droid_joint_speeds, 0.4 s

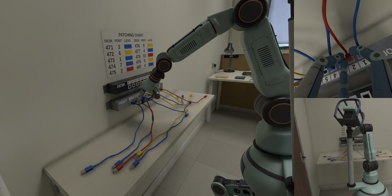R joints -17 5 108 -26 25 6, 537 127 127, 55 3 -83, 72 50 49, 13, tips 0 -6 146, 28 8 144, -7 7 147. Torso joints 125. Base. Camera 43 728 413, 57 -75 -33, -80 -59 -6

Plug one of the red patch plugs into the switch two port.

[0.13, 0.01, 0.08, 0.76, -0.18, -0.46, 0.93, 0.000, -0.003, 0.000, -0.009, 0.004, 0.004, -0.002, -0.004, 0.000, 0.000, 0.000, 0.000, 0.000]
